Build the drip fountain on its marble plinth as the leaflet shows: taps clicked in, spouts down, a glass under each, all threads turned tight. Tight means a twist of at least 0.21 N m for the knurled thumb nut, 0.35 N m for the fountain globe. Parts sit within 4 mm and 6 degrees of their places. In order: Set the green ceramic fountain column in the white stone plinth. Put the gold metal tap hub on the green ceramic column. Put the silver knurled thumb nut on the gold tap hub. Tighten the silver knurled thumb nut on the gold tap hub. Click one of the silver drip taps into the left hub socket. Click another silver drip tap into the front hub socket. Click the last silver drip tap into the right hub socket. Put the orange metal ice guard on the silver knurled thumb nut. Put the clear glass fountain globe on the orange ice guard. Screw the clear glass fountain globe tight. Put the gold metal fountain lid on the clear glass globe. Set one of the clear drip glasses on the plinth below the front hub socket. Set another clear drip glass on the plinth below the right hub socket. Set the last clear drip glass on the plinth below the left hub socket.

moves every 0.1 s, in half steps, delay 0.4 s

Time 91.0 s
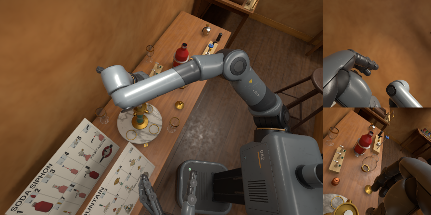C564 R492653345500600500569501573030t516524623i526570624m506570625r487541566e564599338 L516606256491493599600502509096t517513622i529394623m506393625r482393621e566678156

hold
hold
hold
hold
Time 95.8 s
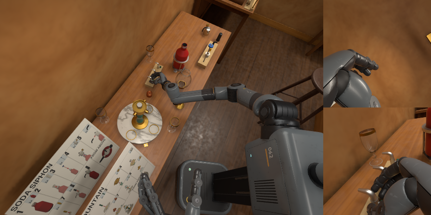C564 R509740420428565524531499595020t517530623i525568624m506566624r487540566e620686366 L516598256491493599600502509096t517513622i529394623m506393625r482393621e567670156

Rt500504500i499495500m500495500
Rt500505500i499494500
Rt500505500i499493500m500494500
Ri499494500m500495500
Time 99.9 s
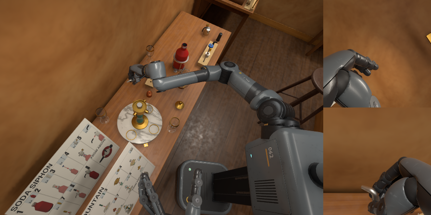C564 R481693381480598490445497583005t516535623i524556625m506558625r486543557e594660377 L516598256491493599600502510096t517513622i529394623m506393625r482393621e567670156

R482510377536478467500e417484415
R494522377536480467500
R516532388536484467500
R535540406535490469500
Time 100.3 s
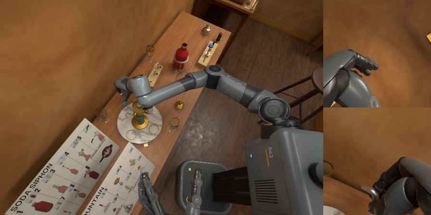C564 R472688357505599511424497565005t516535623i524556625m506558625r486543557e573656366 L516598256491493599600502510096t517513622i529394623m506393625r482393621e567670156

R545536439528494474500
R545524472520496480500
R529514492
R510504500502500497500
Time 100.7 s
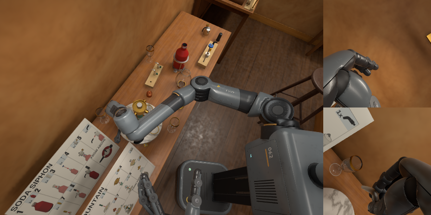C564 R471692332527588538415503553005t516535623i524556625m506558625r486543557e557654347 L515598256491493599600502510096t517513622i529394623m506393625r482393621e567670156

R502500501
hold
R500500497498500499500
hold
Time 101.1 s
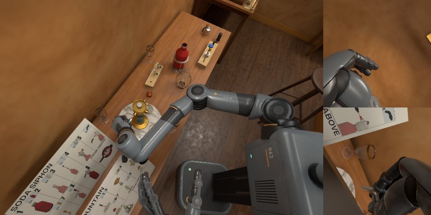C564 R479697324537576553414507551005t516535623i524556625m506558625r486543557e555656340 L516598256491493599600502509096t517513622i529394623m506393625r482393621e567670156

R500500503502498494500
R502502507505496484500
R502504507506494479500
R502504507506494479500
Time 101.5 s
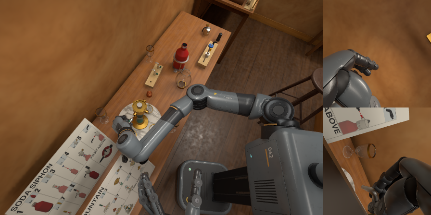C564 R480697324538576553414508551005t516535623i524556625m506558625r486543557e555656340 L515598256491493599600502509096t517513622i529394623m506393625r482393621e567670156

R505502506504496485500
R505500509
R505500509
R505500509
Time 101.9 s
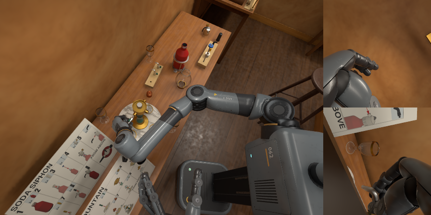C564 R480698325544571555414516549005t516535623i524556625m506558625r486543557e554656338 L516598256491493599600502509096t517513622i529394623m506393625r482393621e567670156

R505498509
R505498509
hold
hold
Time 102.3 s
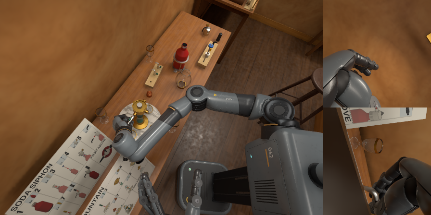C564 R481698326548567557414520547005t516535623i524556625m506558625r486543557e554655338 L516598256491493599600502509096t517513622i529394623m506393625r482393621e567670156

R502500501
hold
hold
R500498500498500496500
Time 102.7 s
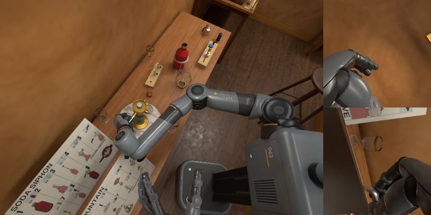C564 R482698328548567557414520547005t516535623i524556625m506558625r486543557e555655340 L516598256491493599600502509096t517513622i529394623m506393625r482393621e567670156

R500498500494500488500
R502500501494500488500
R504498505496500495500e499492504
R505498509e501492511
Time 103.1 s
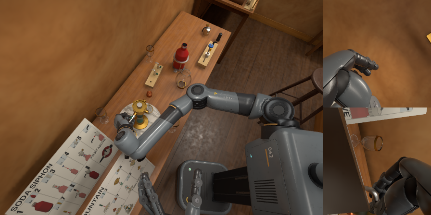C564 R482698328548567557414521547005t516535623i524556625m506558625r486543557e555656340 L516598256491493599600502509096t517513622i529394623m506393625r482393621e567670156

R507498511
R509498515
R509498517
R511500521
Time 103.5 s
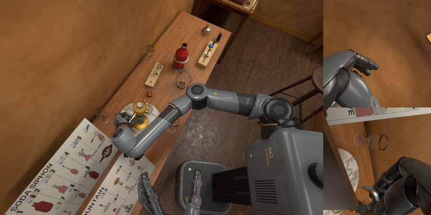C564 R483698329552566555416528546005t517535623i524556625m506558625r486543557e554654340 L515598256491493599600502509096t517513622i529394623m506393625r482393621e567670156

R514500524 L505498506
R513500523
R502498504500502500500 L506498505 B500500500
hold
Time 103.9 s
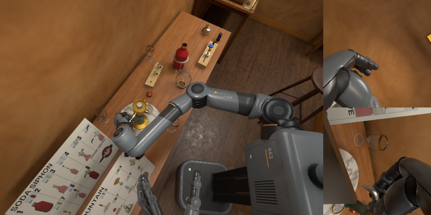C564 R483698329551566555415528545005t517535623i524556625m506558625r486543557e555654341 L515598255490493599600502510096t517513622i529394623m506393625r482393621e567670156

hold
hold
hold
R505498506 L503498502
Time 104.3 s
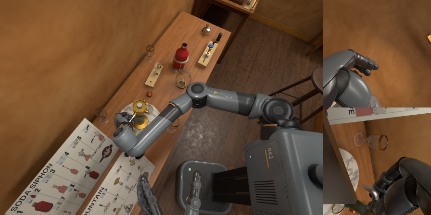C564 R483698329551566555415528545005t517535623i524556625m506558625r486543557e555654341 L515598255490493599600502510096t517513622i529394623m506393625r482393621e567670156

R504498505503502500500
R500498500
R500498497
R500498497500502500500
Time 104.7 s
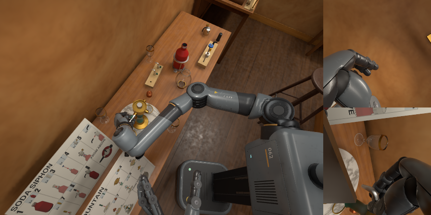C564 R483698329551566555415528545005t517535623i524556625m506558625r486543557e555654341 L515598255491493599600502510096t517513622i529394623m506393625r482393621e567670156

hold
hold
Rt503522491i499488495m500488494
Rt501510497i500494498m500495498
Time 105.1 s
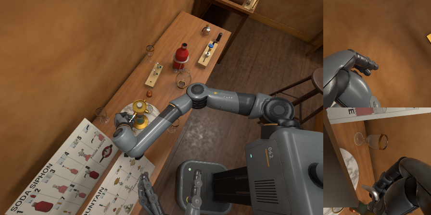C564 R483698329552565555416528546005t517535623i524556625m506558625r486543557e554654340 L515598256491493599600502510096t517513622i529394623m506393625r482393621e567670156

Rt500499500i500501500m500501500
R500498500
Rt500499500i500501500m500501500
Rt500499500i500502500m500502500
Rt500497500i500503500m500504500
R500498497t500491499i501511499m500509499r500498504
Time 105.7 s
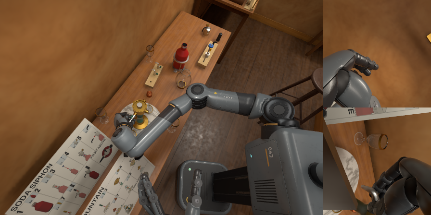C564 R483698329553565555416528547007t517534624i524557625m506559625r486543557e554654340 L515598256490493599600502510096t517513622i529394623m506393625r482393621e567670156

R491490485t500492500m500508500r500499505
R479482471t500495500i501507500r500499505
R466470453i500502500r500499505
R460464444r500499504
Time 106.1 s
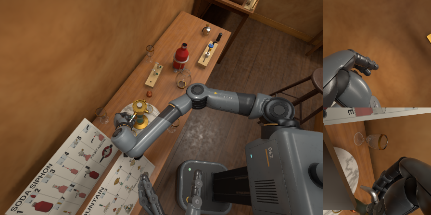C564 R483698329552565555416528547014t517531624i525561625m506562625r486543557e554654339 L516598256490493599599502510096t517513622i529394623m506393625r482393621e567670156

R475476460i500499500r500499503
R493492487r500500502
hold
Rr500500501
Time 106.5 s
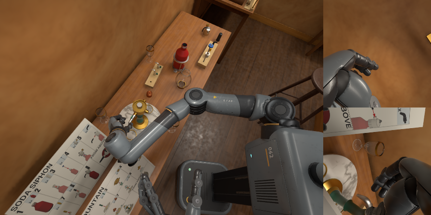C564 R477693321553565554416528547028t517524624i526570625m506569625r487541564e551652332 L516598256490493599599502510096t517513622i529394623m506393625r482393621e567670156

hold
hold
R476492540486510517500t500495500i501505500m500505500
R455484587473520535500t500494500i501506500m500506500
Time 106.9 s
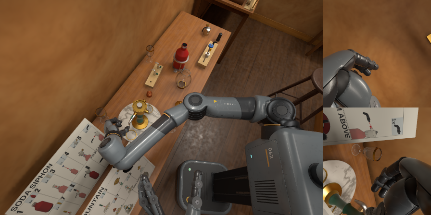C564 R475691318553565554416528547028t517524624i526569625m506569625r487541566e549649325 L516598256490493599599502510096t517513622i529394623m506393625r482393621e567670156

R460486613471526541500e523498584
R479494618472530539500e531504590
R497500614473536537500e543510592
R510504607476538537500
